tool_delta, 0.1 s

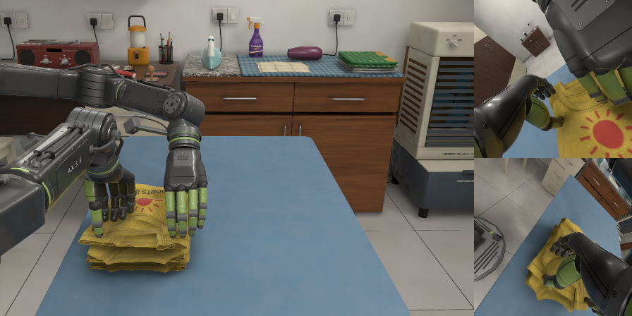R -239 447 781, -1 99 -12, -2 12 99, 54, tips 15 12 124, 21 81 125, 4 81 125, -13 82 121, -28 84 109. L -104 449 784, 1 99 -13, -8 13 99, 54, tips 15 -12 124, 21 -81 125, 4 -81 125, -12 -82 122, -28 -83 110. Base. Camera 517, 1 37 93, 100 -2 0

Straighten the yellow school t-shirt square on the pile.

R500500502498500500500t500500500i500500501m500499500r500500500l500499500 L500500501498500500501t501500500i500500500m500500500r500500500l500500500 B500500500
